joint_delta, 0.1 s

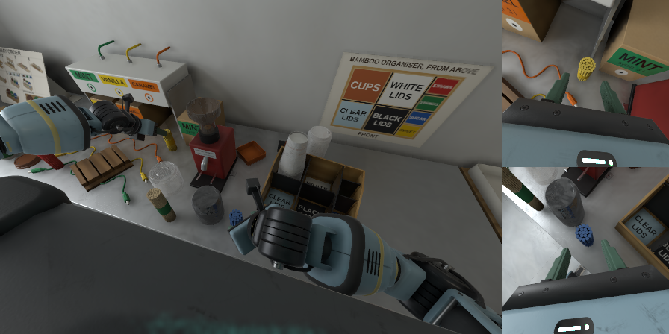R joints 60 9 -75 125 -151 93 42, 312 100 147, 35 45 -82, 79 -61 0, 58. L joints 101 74 -107 87 -114 33 36, 567 549 137, 65 9 -75, 13 -99 -1, 58. Torso joints 492. Base. Head 17 49. Camera 122 23 593, 63 19 -75, 29 -96 0

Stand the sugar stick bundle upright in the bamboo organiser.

R493490490453487461487497 B500500500 E500500
